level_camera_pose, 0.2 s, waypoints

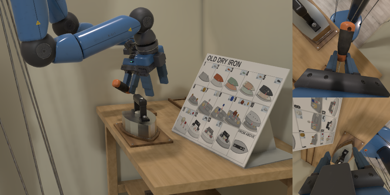R 25 304 1518, 19 95 25, -57 31 -76, 73. L -79 385 1854, -27 90 -35, -79 0 62, 26. Base. Camera 1296, -1 22 98, 100 3 0
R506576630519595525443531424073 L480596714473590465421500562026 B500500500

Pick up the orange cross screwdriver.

R506572640518593533455538419050 L484594711474585455414501551000
